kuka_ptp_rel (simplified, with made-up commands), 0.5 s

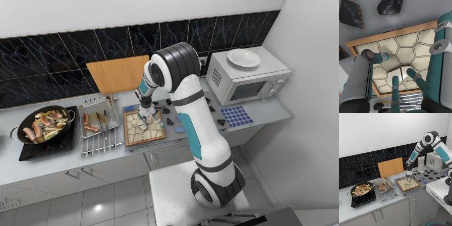R joints -20 38 107 0 35 -94, 543 177 122, 0 0 -100, -40 92 0, 57, tips 0 -36 147, 113 -37 129, 22 30 146, -21 29 147, -113 -37 129. Torso joints 861. Base. Camera 14 171 898, 57 -14 -81, -24 -97 0

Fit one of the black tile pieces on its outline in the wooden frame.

PTP_REL {A1 11.34, A2 -3.42, A3 8.31, A4 0.35, A5 -4.86, A6 -14.02}
GRIP(57.6)
